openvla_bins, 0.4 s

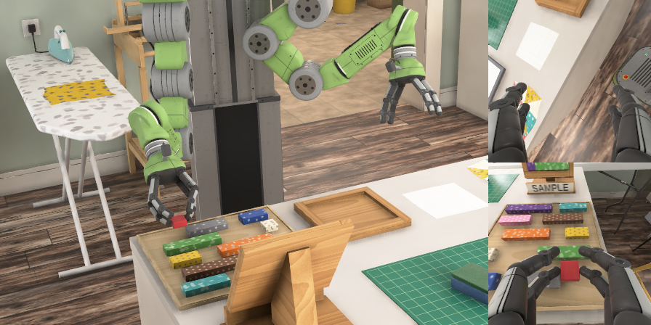R -147 114 1775, 31 85 -42, -93 19 -32, 28, tips 18 -22 147, 18 22 147, -18 23 147, -18 -23 147. L 440 -126 2114, 7 99 -10, -71 12 69, 126, tips 18 74 147, 18 -74 147, -18 -74 147, -18 74 147. Base. Camera 857, -6 -92 -39

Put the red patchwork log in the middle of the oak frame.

198 112 135 128 129 128 57 128 128 128 128 128 128 128 127 128 128 129 128 128 128 128 128 128 128 255 128 128 128 128 128 128 128 128 128 128 128 128 128 128 128
